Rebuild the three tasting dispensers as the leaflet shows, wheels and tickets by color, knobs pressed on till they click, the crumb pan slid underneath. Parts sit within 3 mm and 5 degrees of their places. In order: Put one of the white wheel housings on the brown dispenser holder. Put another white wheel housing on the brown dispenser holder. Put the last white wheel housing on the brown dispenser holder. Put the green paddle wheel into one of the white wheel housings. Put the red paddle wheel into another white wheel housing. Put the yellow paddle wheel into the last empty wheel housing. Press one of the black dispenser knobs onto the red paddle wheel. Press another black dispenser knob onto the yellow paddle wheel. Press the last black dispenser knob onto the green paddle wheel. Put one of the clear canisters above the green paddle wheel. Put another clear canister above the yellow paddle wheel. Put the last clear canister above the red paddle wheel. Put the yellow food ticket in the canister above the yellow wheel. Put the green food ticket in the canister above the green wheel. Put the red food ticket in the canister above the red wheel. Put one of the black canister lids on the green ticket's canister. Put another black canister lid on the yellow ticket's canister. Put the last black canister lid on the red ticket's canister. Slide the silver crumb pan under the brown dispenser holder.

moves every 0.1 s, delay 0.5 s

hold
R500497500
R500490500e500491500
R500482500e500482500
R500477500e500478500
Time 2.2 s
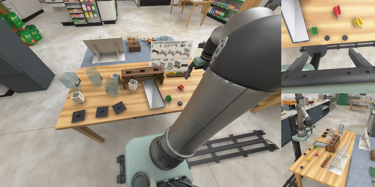C553 R584603358500600500599500517110e541522281

R500477500e500479500
R500481500e500480500
R500488500e500483501
hold
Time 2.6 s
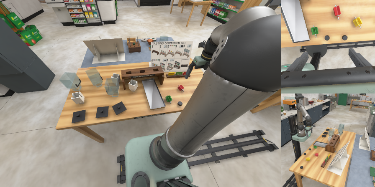C553 R584603358500600500599500517110e541523281

hold
hold
hold
hold
